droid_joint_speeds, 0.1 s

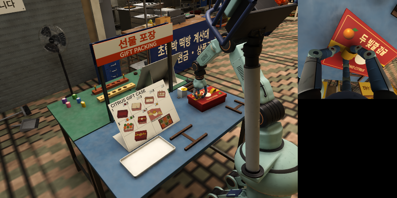R joints 15 24 101 -6 42 87, 467 -157 89, 3 -13 -99, -12 -99 12, 28, tips 0 -30 146, 18 6 150, -17 5 149. Torso joints 221. Base. Camera -350 893 877, 69 -50 -52, -63 -77 -9

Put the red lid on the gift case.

[0.00, 0.00, 0.00, 0.00, 0.00, 0.00, 0.73, 0.000, -0.025, -0.001, 0.032, 0.025, -0.009, -0.037, 0.030, -0.009, 0.000, 0.000, 0.000, 0.00]
